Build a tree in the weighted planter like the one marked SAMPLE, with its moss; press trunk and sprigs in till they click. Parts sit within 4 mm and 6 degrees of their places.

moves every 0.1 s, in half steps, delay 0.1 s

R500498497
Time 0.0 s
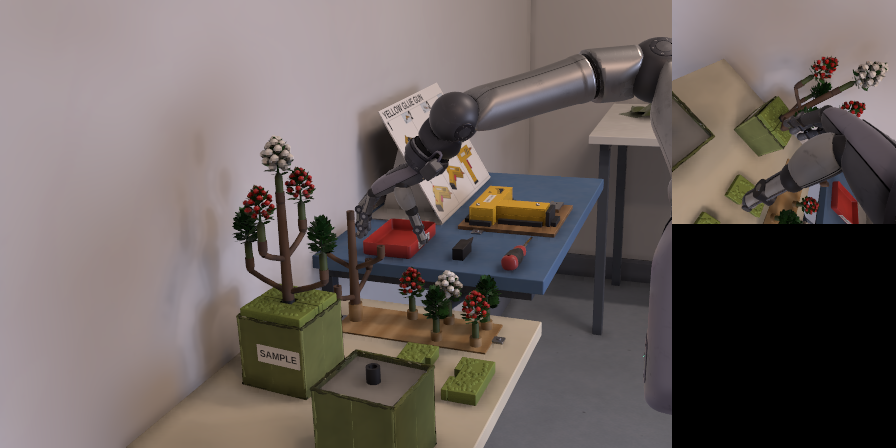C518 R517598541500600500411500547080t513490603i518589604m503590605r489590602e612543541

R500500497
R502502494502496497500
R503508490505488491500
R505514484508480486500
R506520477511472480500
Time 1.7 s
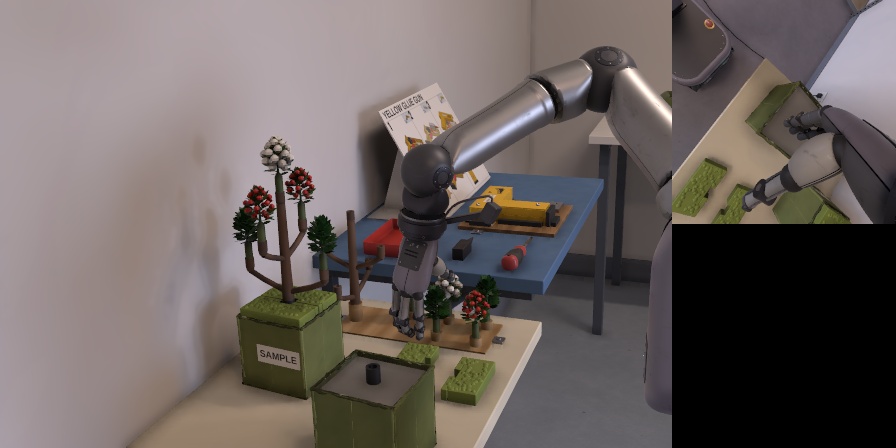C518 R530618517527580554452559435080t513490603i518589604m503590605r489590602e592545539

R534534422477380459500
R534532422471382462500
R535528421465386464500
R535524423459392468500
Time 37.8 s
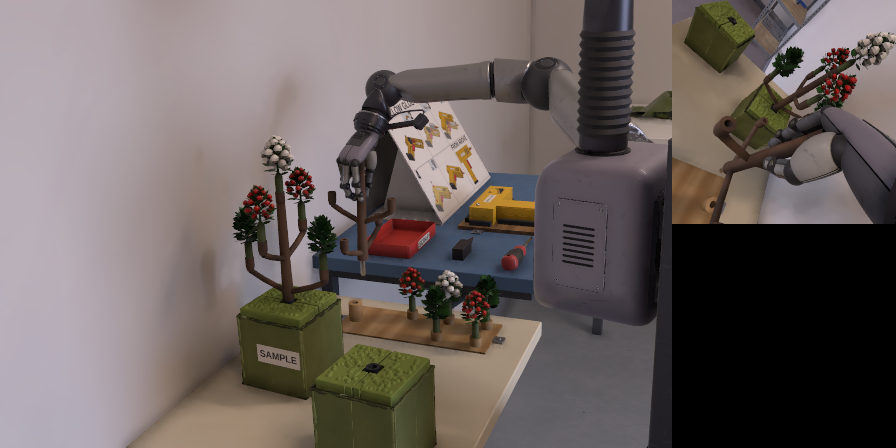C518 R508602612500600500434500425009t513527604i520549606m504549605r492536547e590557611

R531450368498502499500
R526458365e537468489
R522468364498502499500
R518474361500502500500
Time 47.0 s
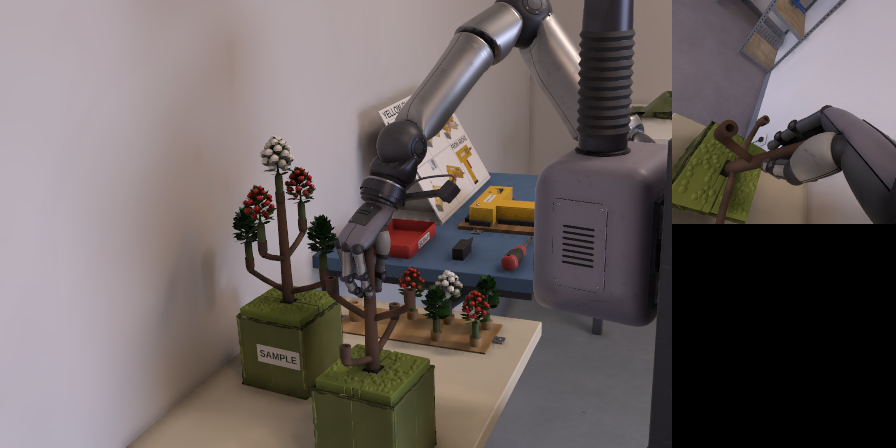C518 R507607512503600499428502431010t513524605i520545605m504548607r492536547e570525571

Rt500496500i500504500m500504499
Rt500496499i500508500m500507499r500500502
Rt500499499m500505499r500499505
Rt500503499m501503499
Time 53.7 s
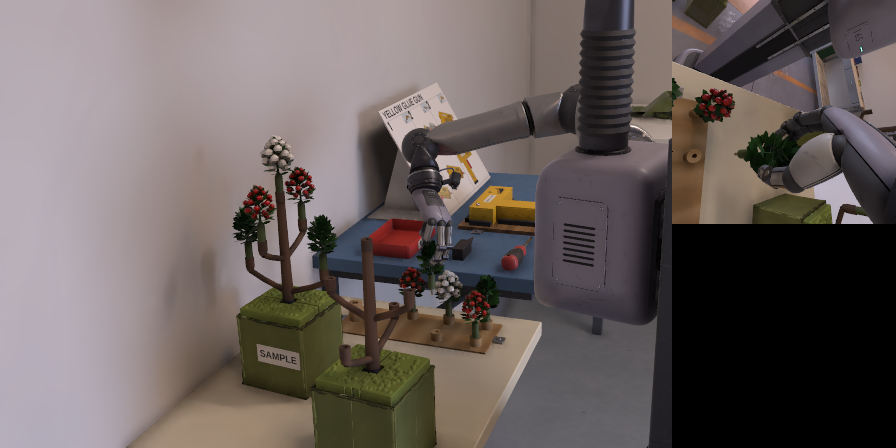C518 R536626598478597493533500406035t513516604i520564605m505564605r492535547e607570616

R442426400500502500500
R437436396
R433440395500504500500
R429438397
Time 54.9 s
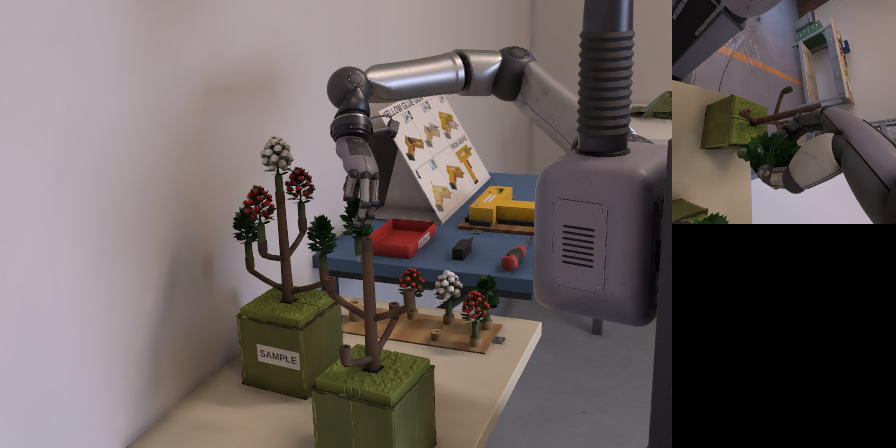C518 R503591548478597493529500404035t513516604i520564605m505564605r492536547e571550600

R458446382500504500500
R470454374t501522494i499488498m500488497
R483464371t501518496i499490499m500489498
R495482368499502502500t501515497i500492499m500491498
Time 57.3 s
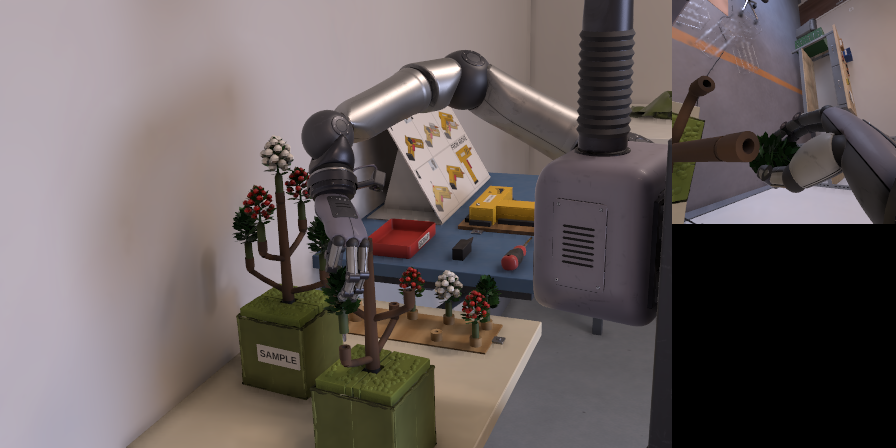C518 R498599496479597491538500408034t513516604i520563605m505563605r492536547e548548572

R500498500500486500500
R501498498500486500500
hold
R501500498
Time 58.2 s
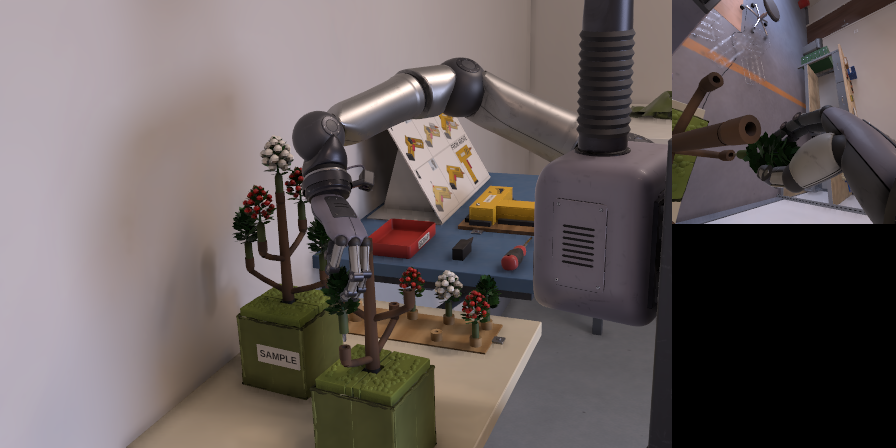C518 R498599496480597489547500412034t513516604i520563605m505563605r492536547e546550571

R500512500
R500516500
R500520500
hold
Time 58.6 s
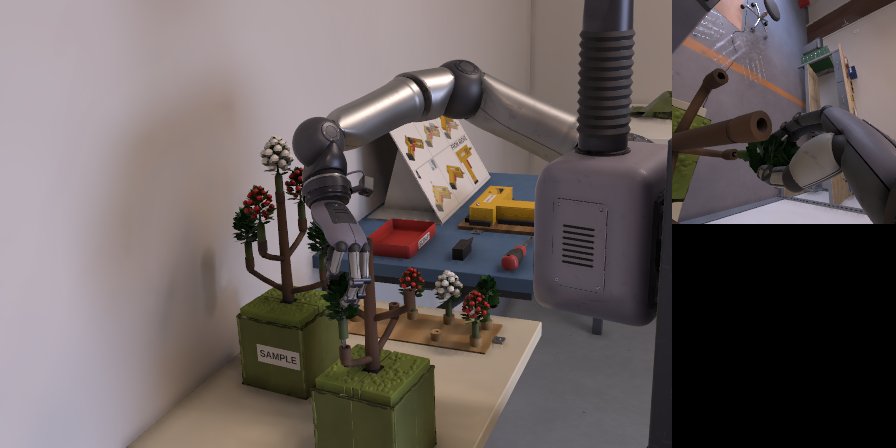C518 R498602497480597489547500412034t513516604i520563605m505563605r492536547e546551571

R501508498
hold
hold
hold
R500500500500504500500t501521495i499491498m500490497
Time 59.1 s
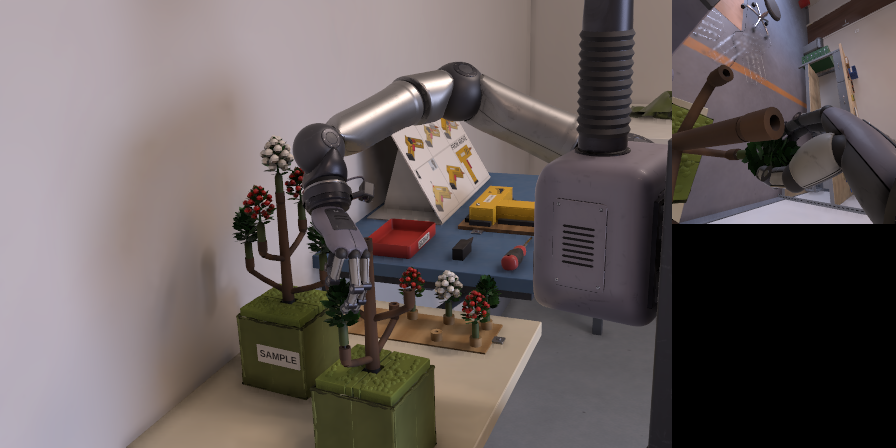C518 R498603496480597489547500412036t513515605i520563605m505564606r492536547e546552571

R500500500500508500500t502531490i499486497m500485495
R500500500500510500500t502532489i498485496m500484494
R503500500500510500500
R501500498500512500500
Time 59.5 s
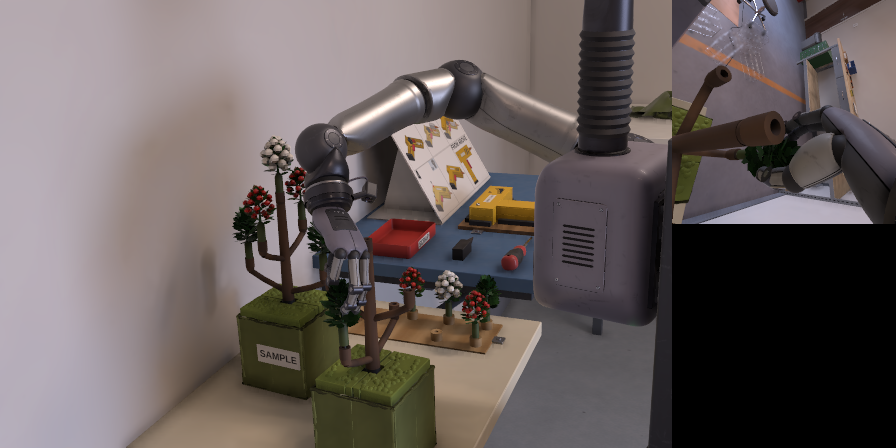C518 R498604497480597490543499410038t513514605i520564605m506565606r492536547e546551572

R501500498500512500500
R500500500500512500500
R500500500502512501500
R500500500502512501500
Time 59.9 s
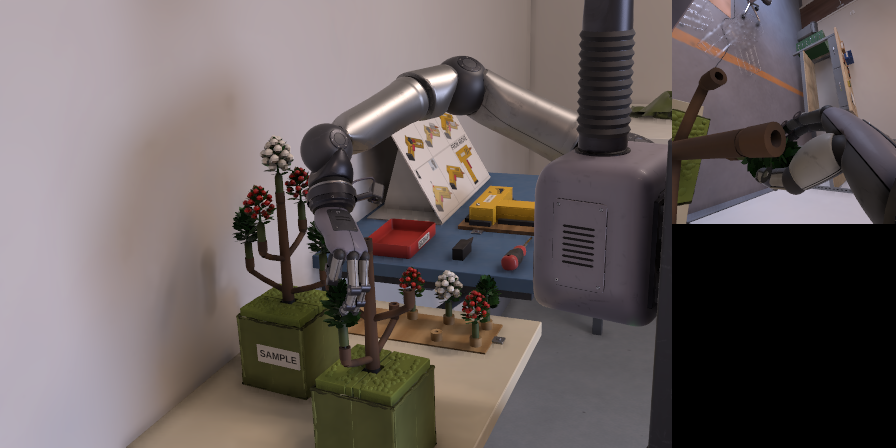C518 R498604497479597491536499407040t513513605i520565605m505566605r492536547e548549573

R501502498500512500500
R501506498500510500500
R501512498500508500500
R500520500
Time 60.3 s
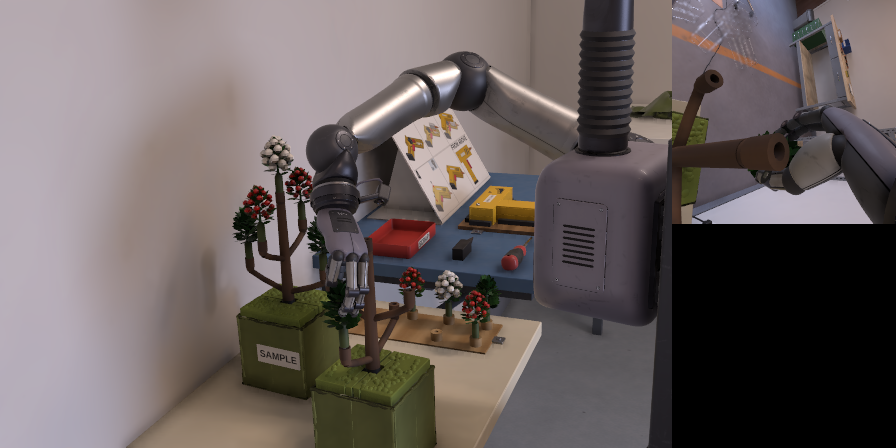C518 R498604496479597493531499405040t512512605i520565605m505566605r492536547e548548573

R500528500t504537488i498482496m499481494
R499538502t505541485i498480496m499479493
R497546500t506544482i498478494m499477492
R497546500t506545481i497477494m500476492
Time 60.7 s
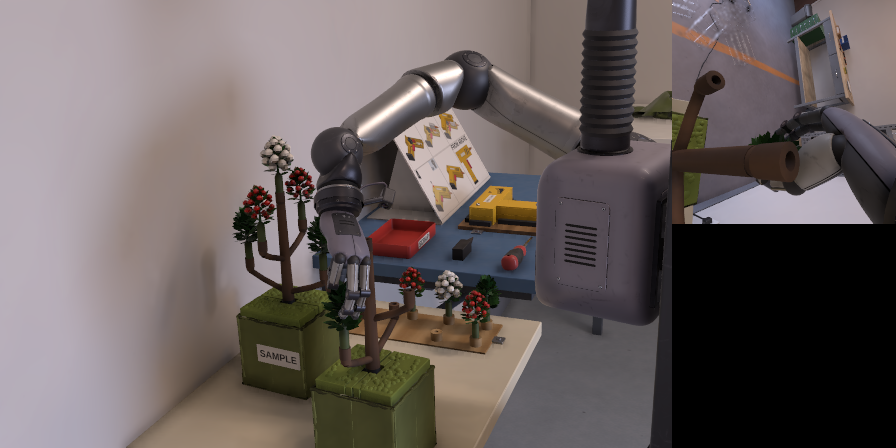C518 R499605496477597492529499404040t512512604i521564605m505566605r492536546e549548573

hold
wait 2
R496530502
R496514502
R496500502
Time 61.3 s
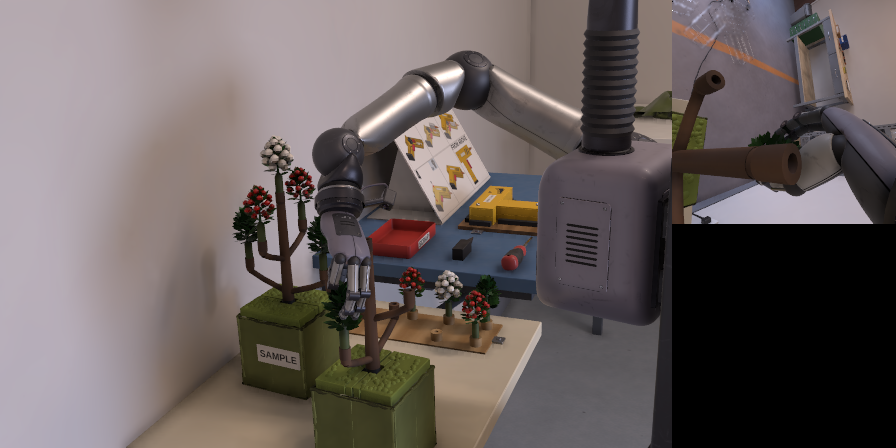C518 R499605496477597492528499404040t511512604i521564605m505565605r492536546e548548573

R496490502
R497488500
hold
hold
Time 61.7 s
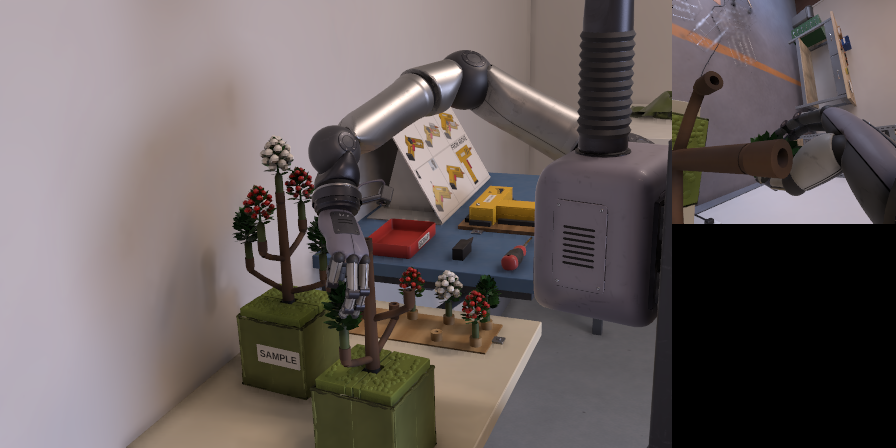C518 R498604496479597493529500404040t513513604i521565605m506566606r492536547e549548573

hold
R500496500t502525495i498488498m499487497
R500498500t499500500i500499500m500499500
Rt500499500i500501500m500501500
R500500500t500498500i500503500m500503500
Rt500497500i500504500m500503500
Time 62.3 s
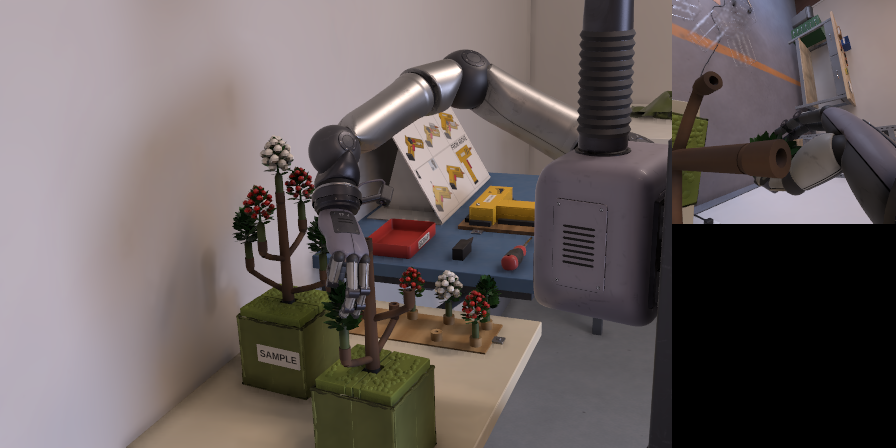C518 R498604496478597493529500404044t513510605i521567605m505568606r492536547e549547573

Rm500503500
hold
Ri499499500m500500499r500499503
Rt500501500i499498500m500497500r500499504
Rt500502500m500497500r500500505
Rm500498500r500499505
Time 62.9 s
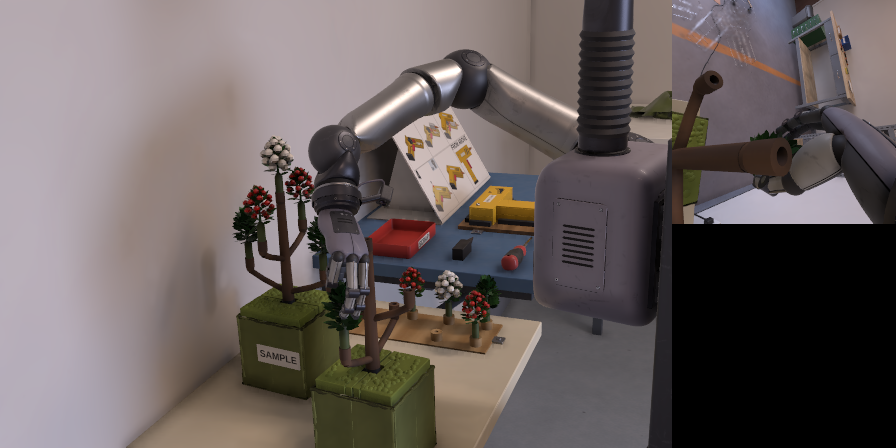C518 R498604497478597493529500404049t512508605i520569606m505570606r492535549e549547573

R501500498t500502500r500499504
Ri500499500m500499499
Rm500499499
Rt501509499i499495499m500495498r500500501
Rt501520497i499490499m500490498r500500499
R501490498t501517497i499492499m500491498
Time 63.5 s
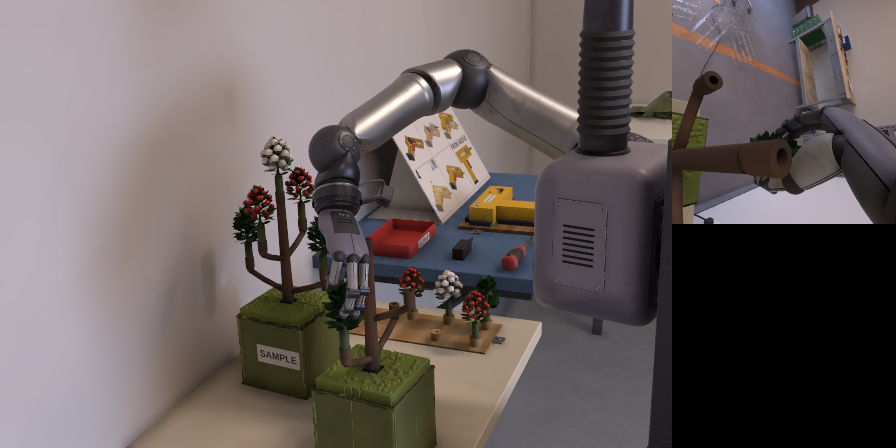C518 R498604496478597493529500404044t513511605i520567605m505568605r492534554e549547573

R501468498t500507499i500498500m500498500r499500500
R501446498t500497500i500505500m500504500r500500502
R501426498t500493500i500507500m500506500
R503418500t499493500i499506500m500506500
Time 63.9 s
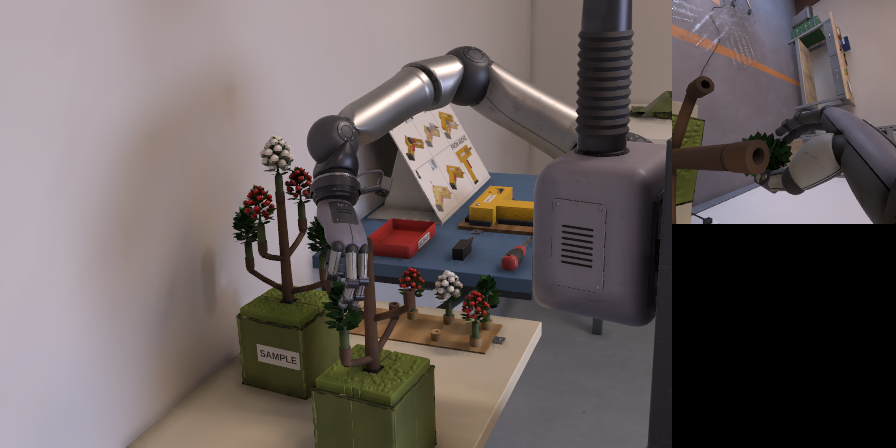C518 R498599496478597493529500404045t513511604i520569605m505569605r492534554e550546573

R501416498r500500501
R500412500t500498500i500501500
R500410500
R501418498
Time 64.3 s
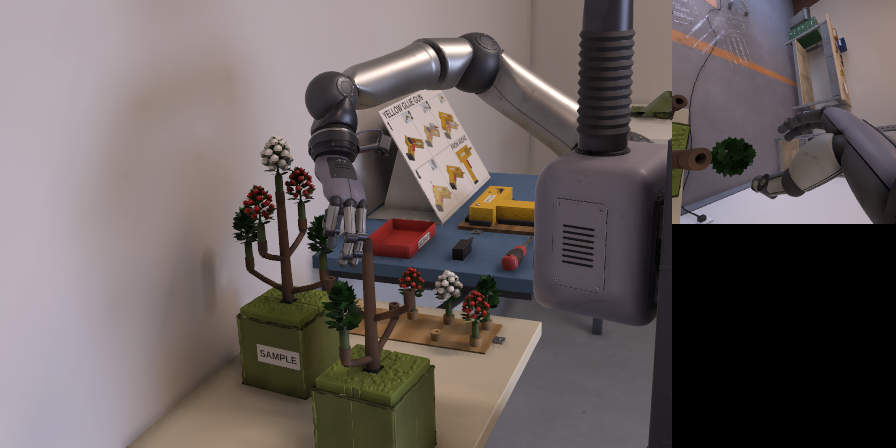C518 R498585496478597493529500404056t512505604i520574605m506574605r492534555e552541571

R501430498
R501454498
hold
hold
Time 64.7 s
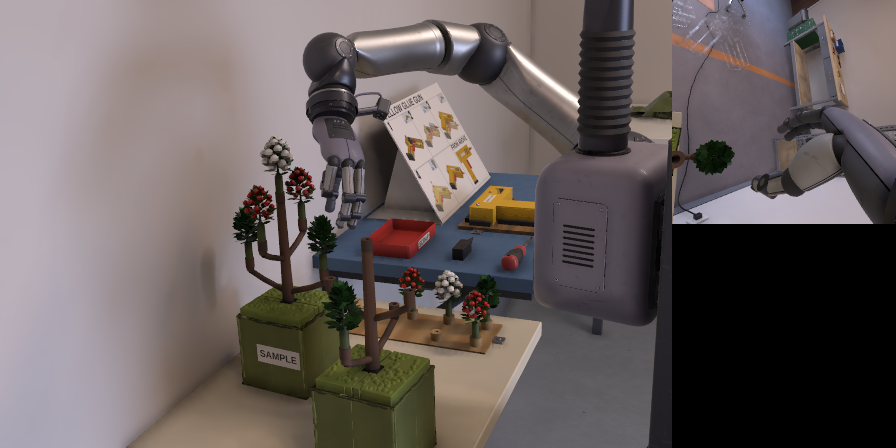C518 R499573496478597493529500404056t513505604i520574605m506574605r492534555e554537568

R500498500
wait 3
R501498498
R501490498e496496502
R501474498e496480502
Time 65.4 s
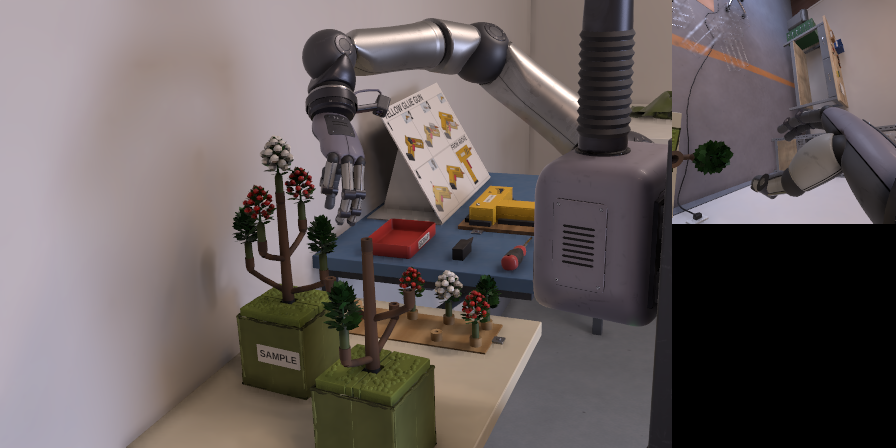C518 R499573496478597493529500404056t513505604i520574605m506574605r492534555e554537568

R498456499e497462500
R498442499e500448497
R501436498e501444496
R501440498e501446498
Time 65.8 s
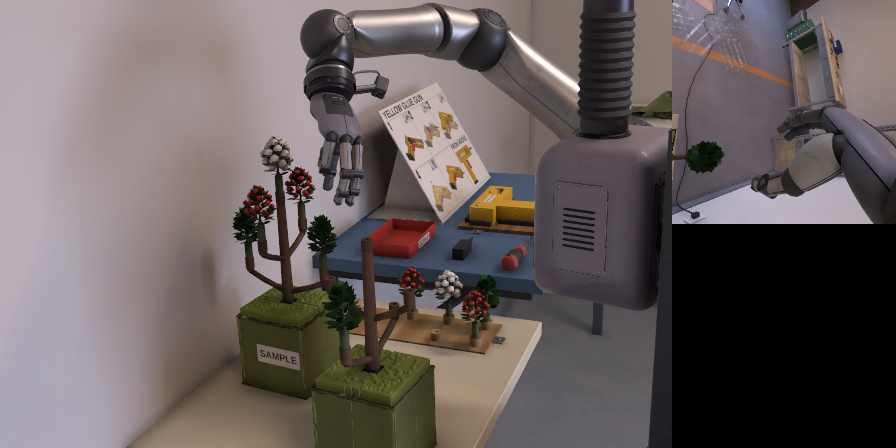C518 R498566497478597493529500404056t513505604i520574605m506574605r492534555e554532568

R501446498e500448500
R501448498e500448500
R501452498e500448500
R501462498e498452503
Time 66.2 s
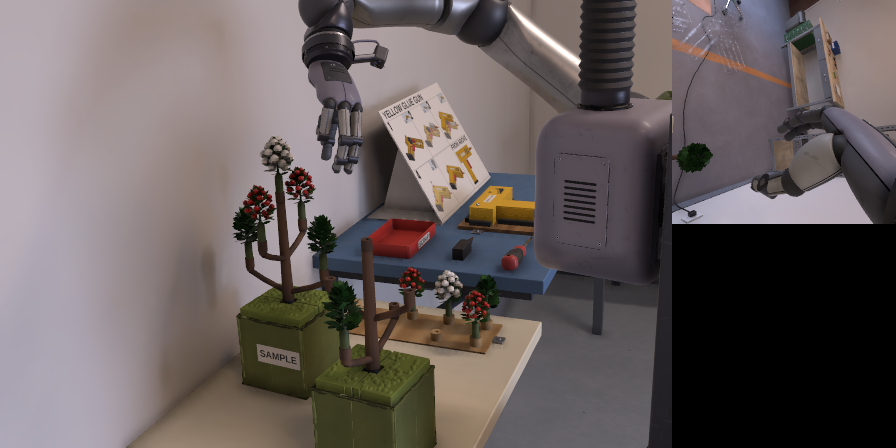C518 R498555496478597493529500404056t513505604i520574605m506574605r492534555e554521568

R500478500
hold
R500498500
hold
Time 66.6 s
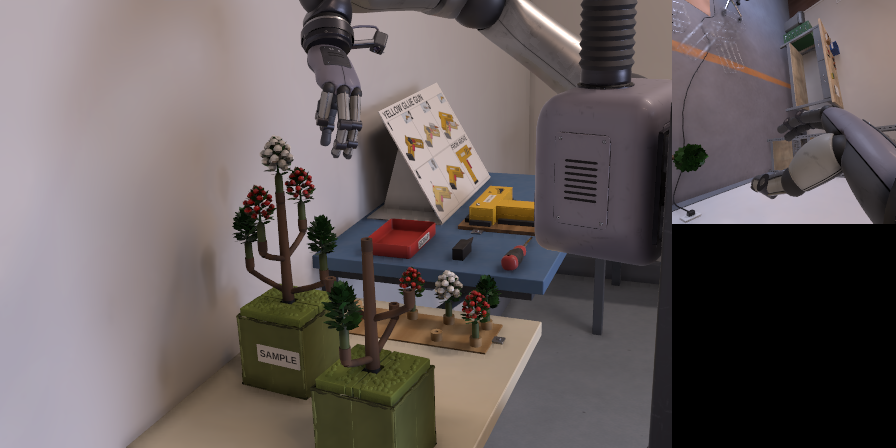C518 R498552496478597493529500404056t513505604i520574605m506574605r492534555e554517569

hold
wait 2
R503502505501502498500
R509512520501506496500e504506524
R520524539502512491500e508516547
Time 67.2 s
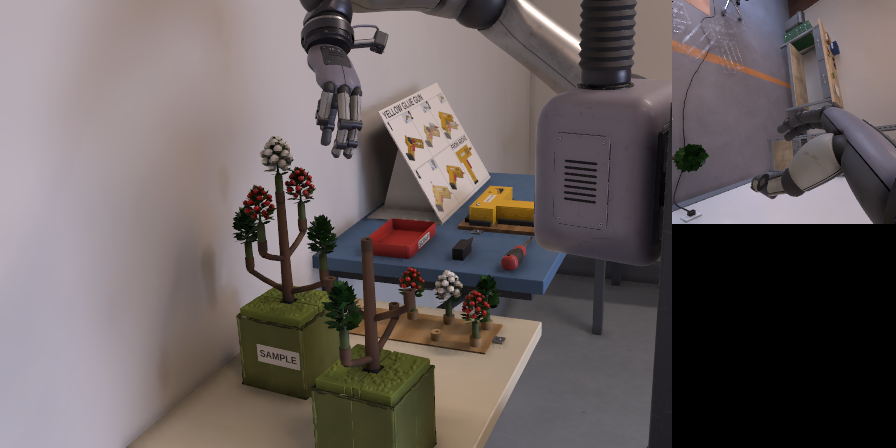C518 R499553497479598494528500404056t513505604i520574605m506574605r492534555e554517570

R531538561503518487500e514530572
R544550576504526482500e525542591
R555562588503530480500e536556605
R569572590502534481500e548568613
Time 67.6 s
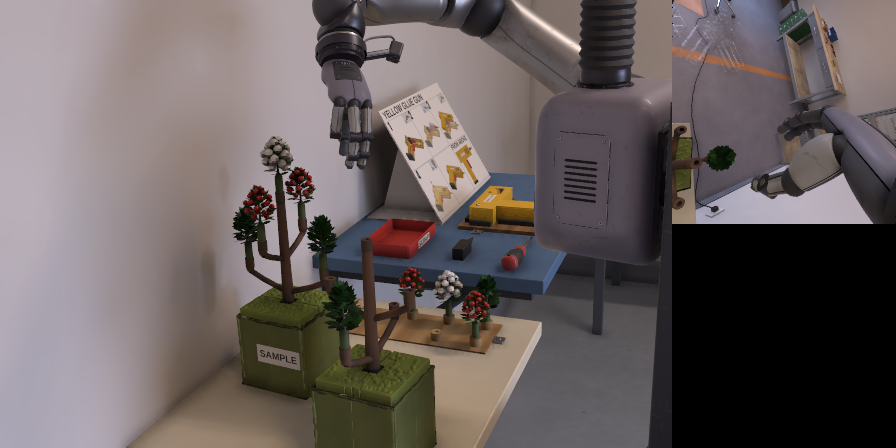C518 R506561509487599498515500401056t513505604i520574605m506574605r492534555e558523584

R578578588502536484500e561576613
R585580580501538486500e570580604
R587576567500538487500e576578591
R584570554500534490500e575574575
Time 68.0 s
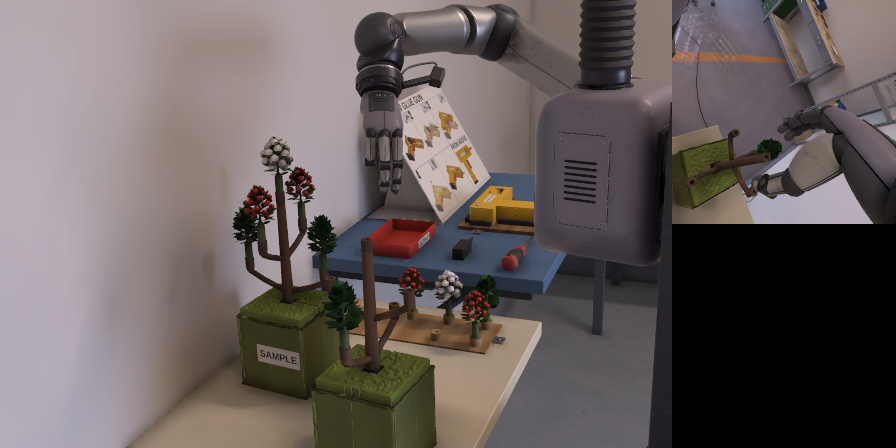C518 R519574524496600500493499400056t513505604i520574605m506574605r492534555e569536602

R576558540501530493500e569564558
R561546526501524493500e556548539
R543530514499516494500e538532523
R523516506500508497500e521520512
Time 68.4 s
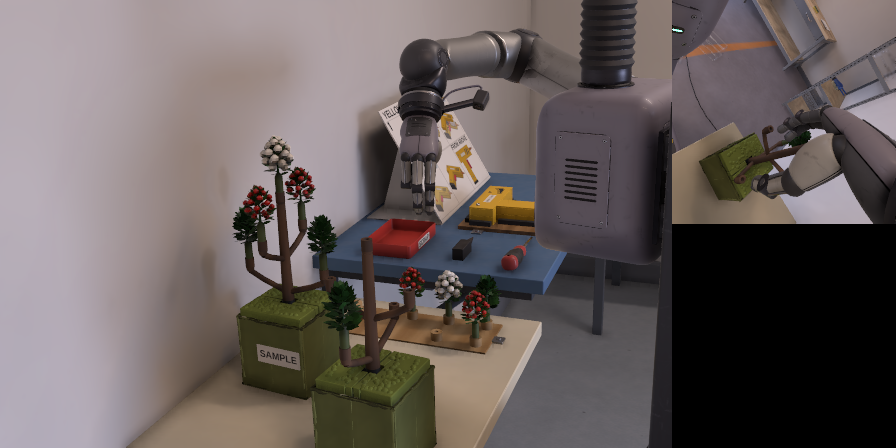C518 R530583530499600500479500402056t513505604i520574605m506574605r492534555e578544610

hold
R501502498
hold
hold
hold
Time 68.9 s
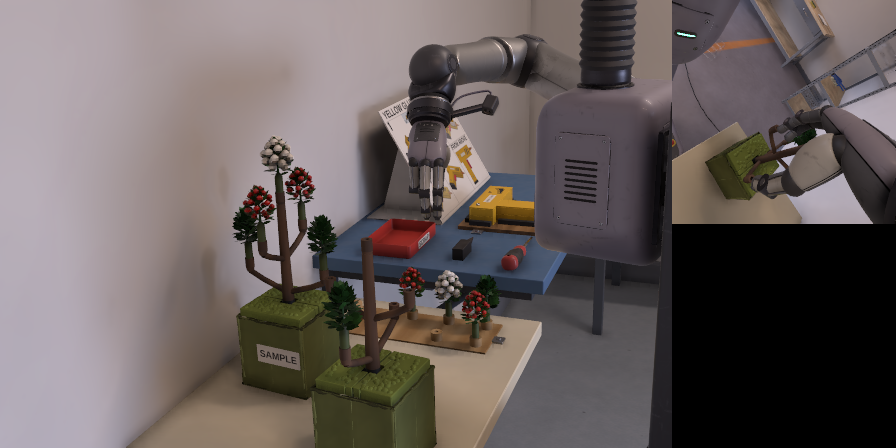C518 R532584531500600500476500403056t513505604i520574605m506574605r492534555e581547611

hold
hold
R498498496
hold
hold
R498498499
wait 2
B499500501
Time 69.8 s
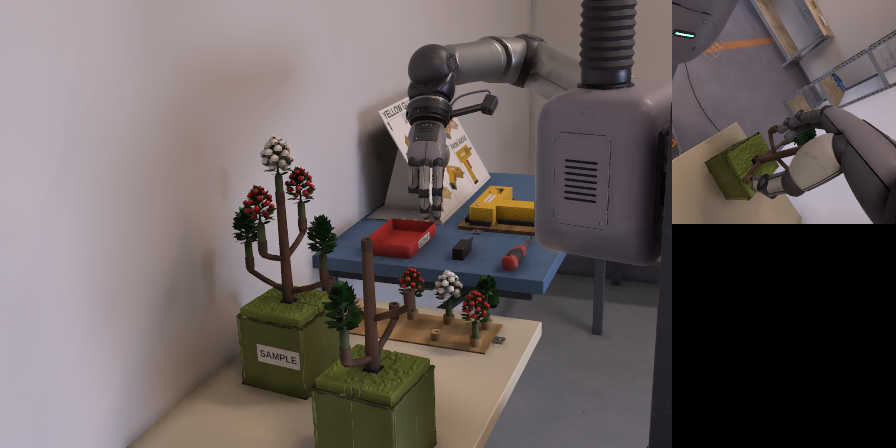C518 R532584530500600500476500403056t513505604i520574605m506574605r492534555e580547611

B491499509
B477498523
B462496539
B450494551
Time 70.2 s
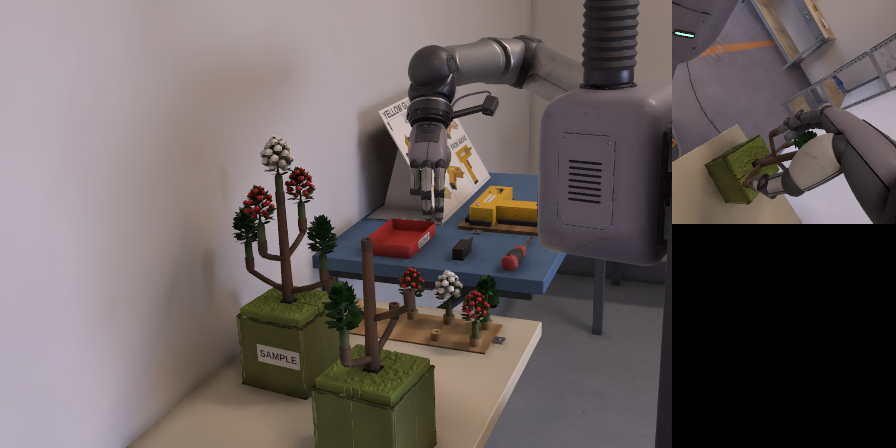C518 R535584526500600499480500402056t513505604i520574605m506574605r492534555e581547606

B442493559
B439493563
B441492562
B446493556
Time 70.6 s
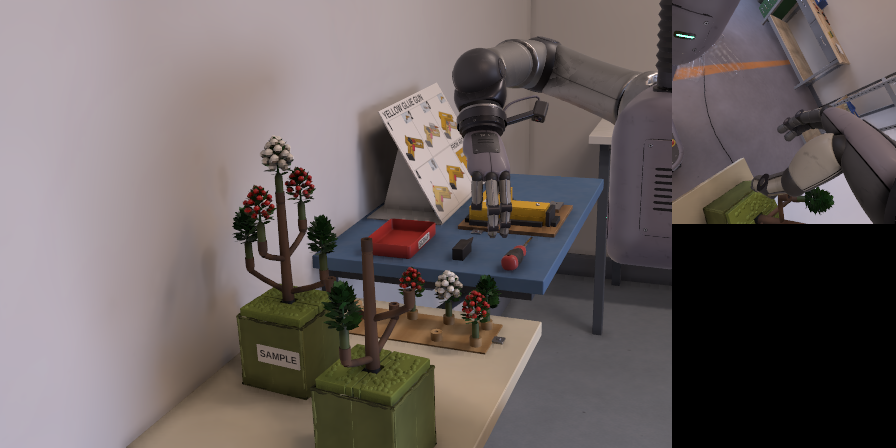C518 R552584505500600500495500400056t513505604i520574605m506574605r492534555e584547594

B456495546
B469497532
B485498517
hold
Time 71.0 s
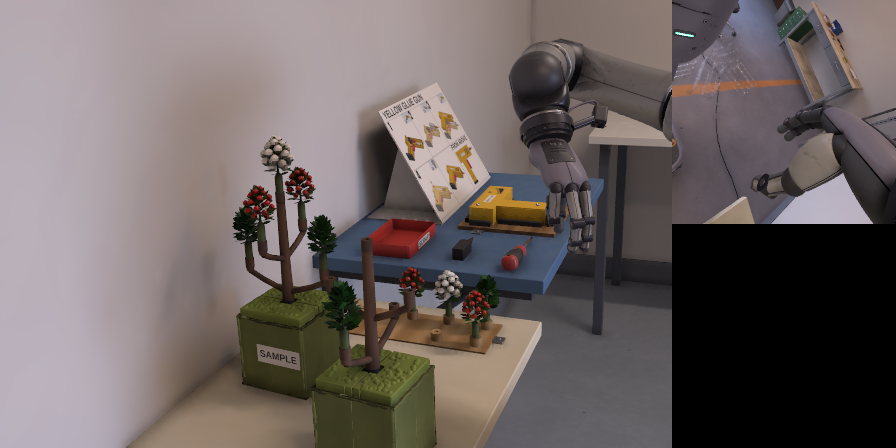C518 R570584490499600500509500400056t513505604i520574605m506574605r492534555e588547583

hold
hold
hold
hold
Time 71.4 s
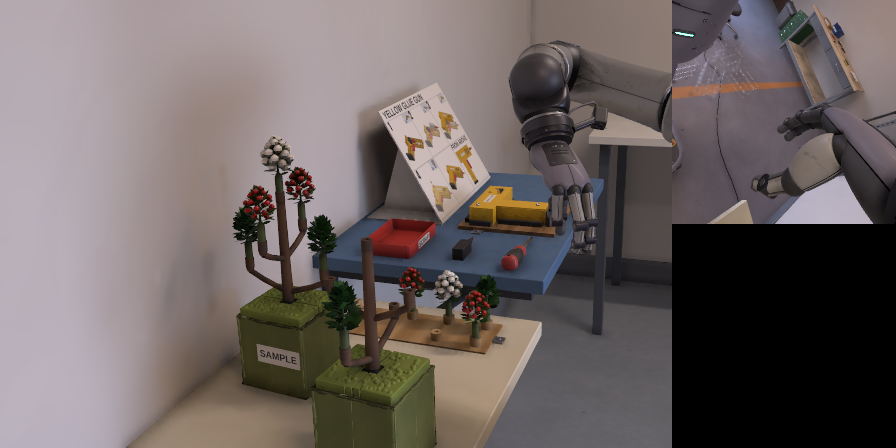C518 R569584490500600500510500400056t513505604i520574605m506574605r492534555e588547582

hold
hold
R498498499500498503500t500499500i500501500m500501500
R498500496501494506500
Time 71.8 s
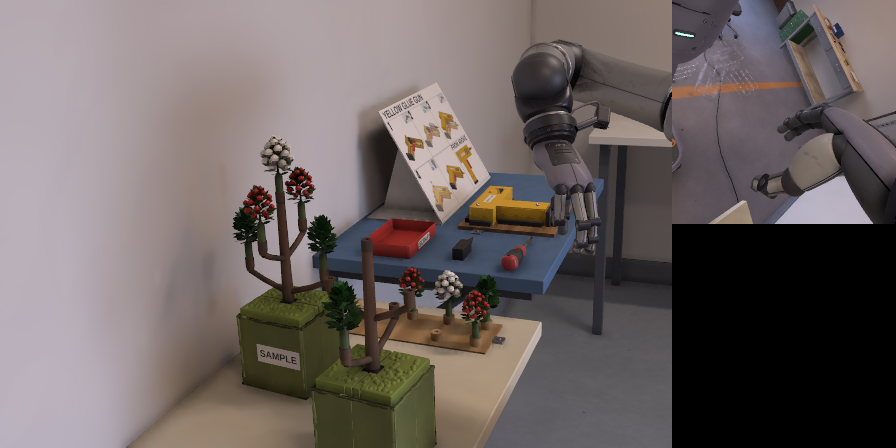C518 R569584490500600500510500400056t513505604i520574605m506574605r492534555e588547582

R497526495500488510500
R495560496497484513500
R494598501496478518500
R493620505495474522500e503566512
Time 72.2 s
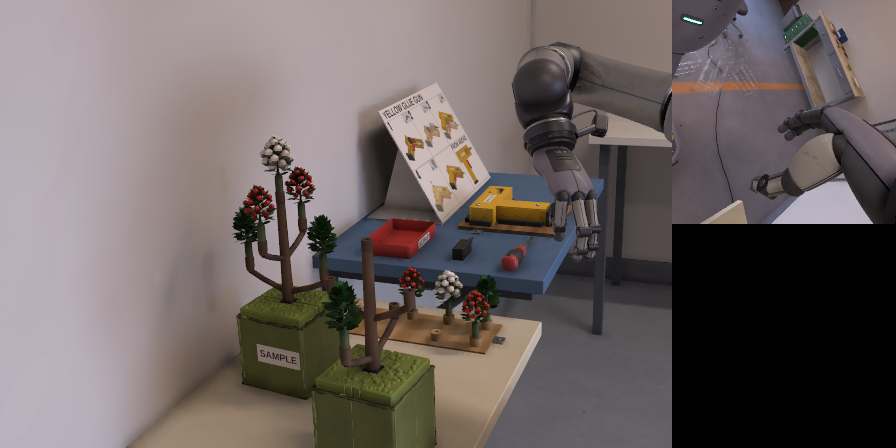C518 R569588489495600499515500401058t513504605i520575605m506575605r492534555e588548582

R498624506494472523500e506574512
R502618504494474523500
R503602502495482516500
R504586501498490509500
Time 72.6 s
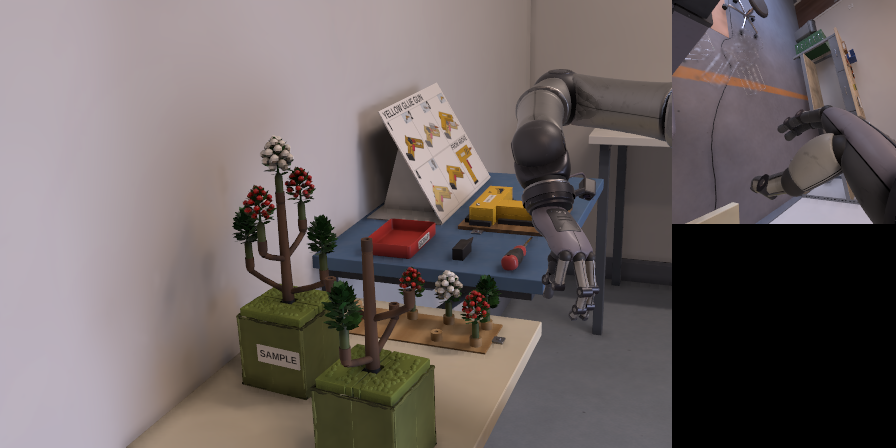C518 R567608490483598494530500405058t513504605i520575605m506575605r492534555e589560584

R501572498e500536497
R501558498e500532497
R500538497
R501518498
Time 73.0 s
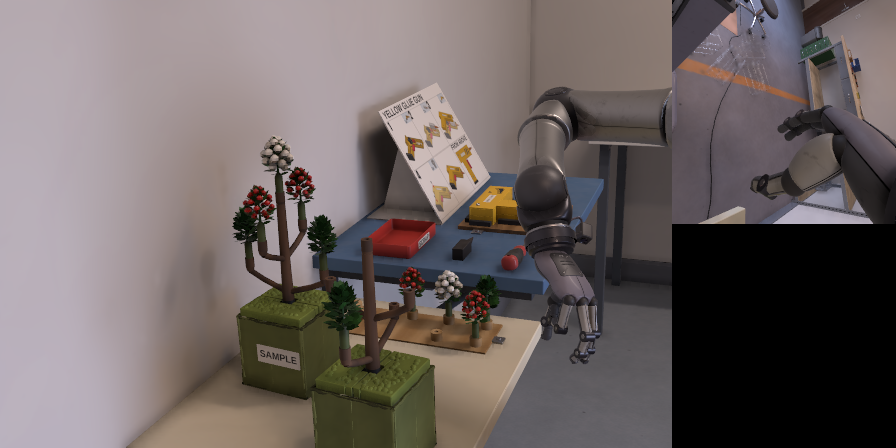C518 R568623491479598492535500406058t513504605i520575605m506575605r492534555e589568584

hold
hold
hold
hold
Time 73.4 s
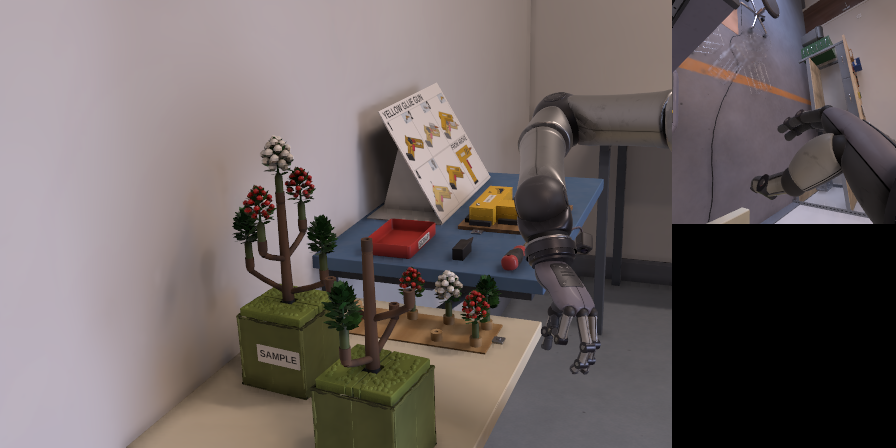C518 R568624491479598492534500406058t513504605i520575605m506575605r492534555e589568584

hold
R498498499
hold
hold
R498500499
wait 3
R499486517
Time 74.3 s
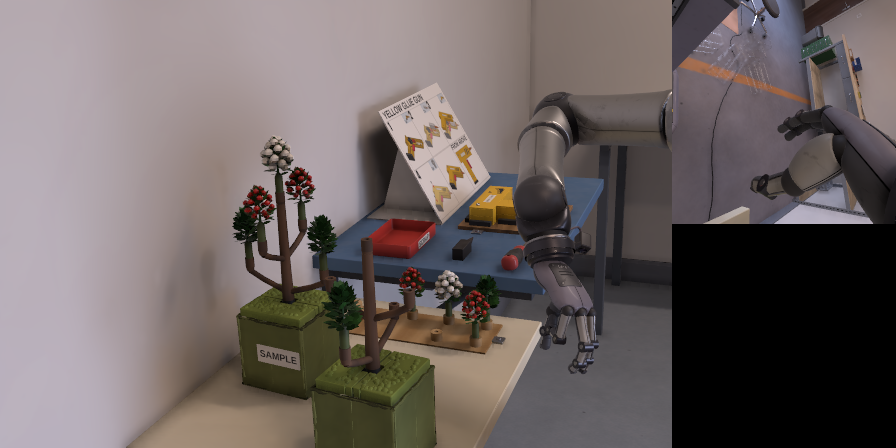C518 R568624491479598492534500406058t513504605i520575605m506575605r492534555e589568584

R496476540
R491474575
R489484601e585492550
R485496621e601496553
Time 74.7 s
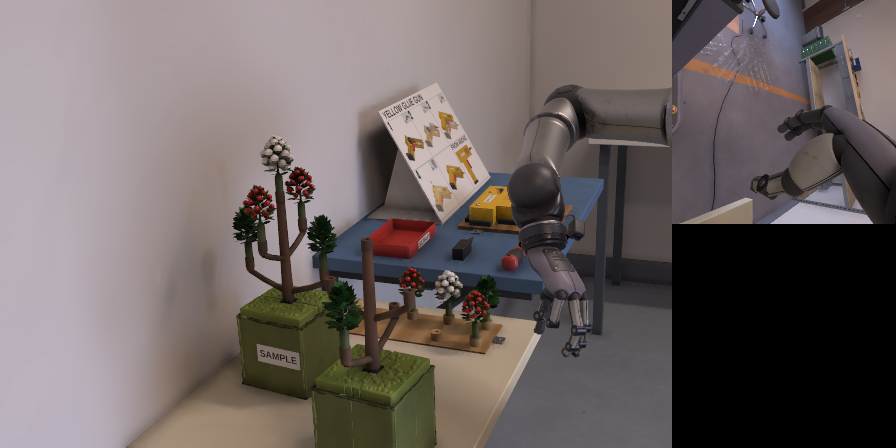C518 R566620501479598492534500406058t513504605i520575605m506575605r492534555e598565590

R485504631e605502545
R485510634
R485514634
R485516631
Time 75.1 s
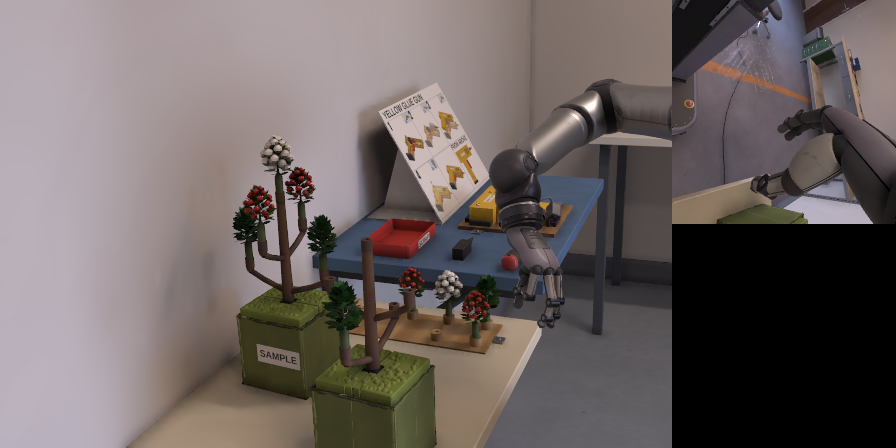C518 R563622524479598492534499406058t513504605i520575605m506575605r492534555e615565597

R485518631
R487520632
R488520634
R491522633
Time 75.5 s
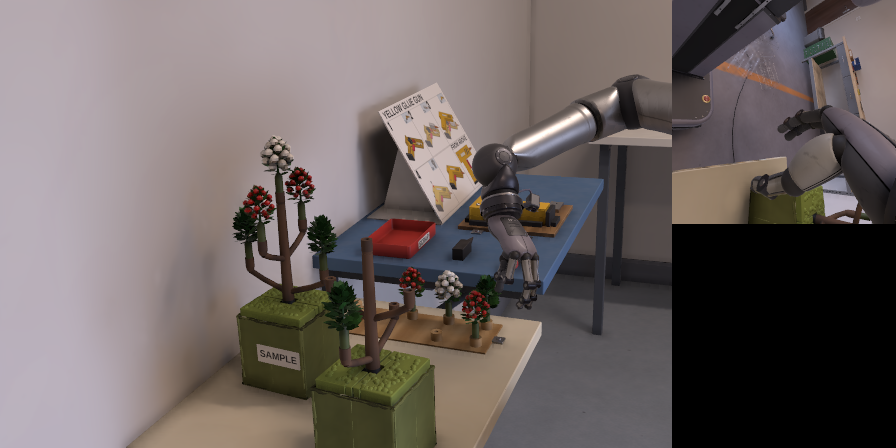C518 R561625547479598492534499406058t513504605i520575605m506575605r492534555e625565599

R494522633
R497524633
R501522634e508510499
R504522633
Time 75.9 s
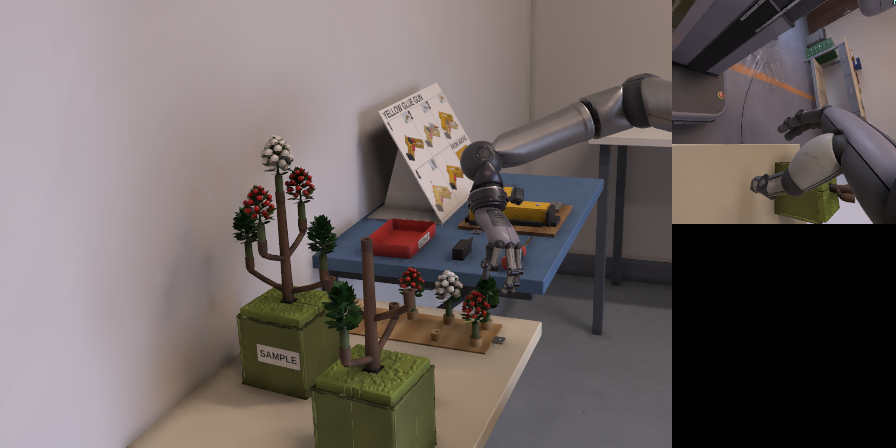C518 R560629567479597492534499406058t513504605i520575605m506575605r492534555e628565599

R508522634
R511524634
R513526631
R516530625
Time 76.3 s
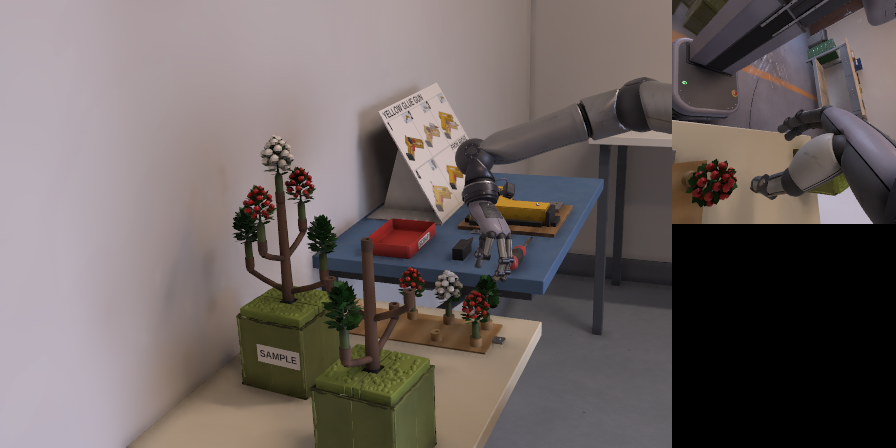C518 R561633594479597492534499406058t513504605i520575605m506575605r492534555e626567599

R516532615
R515538591
R509542563
R504552534
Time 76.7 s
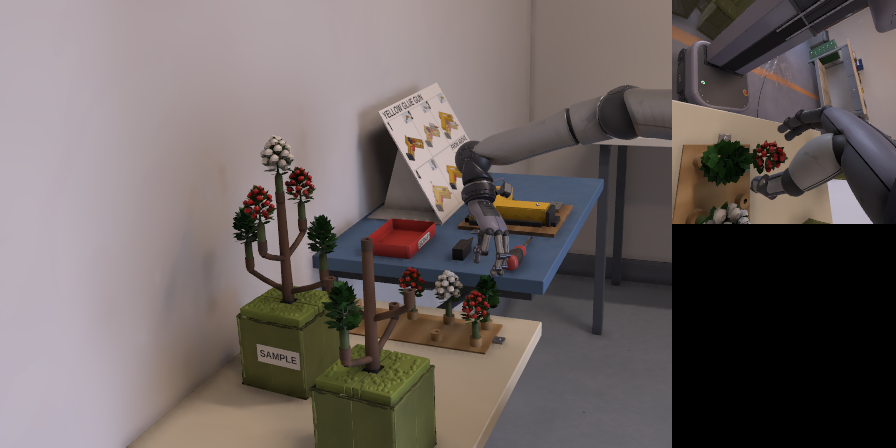C518 R564639610479597491534499406058t513504605i520575605m506575605r492534555e620569598

R503560512
R502562501
R501556498
R500538497
